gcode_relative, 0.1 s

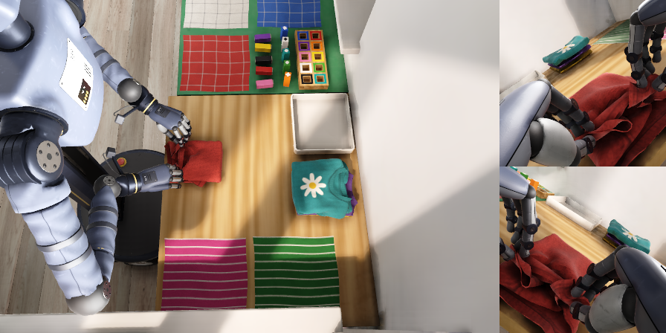R 266 -80 806, 33 28 -90, 90 18 39, 4, tips 15 38 124, 22 57 126, 4 58 125, -14 61 123, -30 61 110. L 281 35 802, 27 -34 -90, -85 36 -39, 4, tips 15 -38 123, 21 -57 127, 4 -56 125, -14 -59 122, -30 -62 110. Base. Camera 487 -534 1985, 2 37 -93, 100 -3 1

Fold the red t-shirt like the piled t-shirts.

T1 G91 G1 X-0.5 Y-0.6 Z0.7 A-0.5 B1.3 C0.0 S39.2
T1 M100 (index) -0.3 3.1 -0.1
T1 M100 (middle) -0.1 3.5 -0.1
T2 G91 G1 X-1.2 Y0.3 Z0.7 A0.5 B1.3 C0.0 S39.0
T2 M100 (index) -0.2 -1.7 -0.4
T2 M100 (middle) 0.0 0.7 -1.1
T2 M100 (ring) 0.6 1.4 -0.6
